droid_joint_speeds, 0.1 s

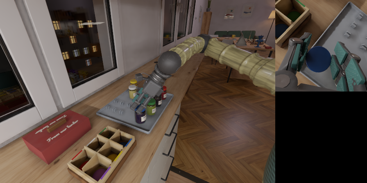R joints 108 54 83 131 71 75 69, 665 -135 1033, 55 12 -83, 22 -98 0, 49. Torso joints 581. Base. Camera 487 338 1363, 31 -83 -46, -94 -32 -4

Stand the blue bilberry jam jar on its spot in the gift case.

[0.13, -0.49, 0.08, -0.27, 0.17, 0.11, 0.19, 0.69, -0.003, 0.000, 0.000, 0.00]
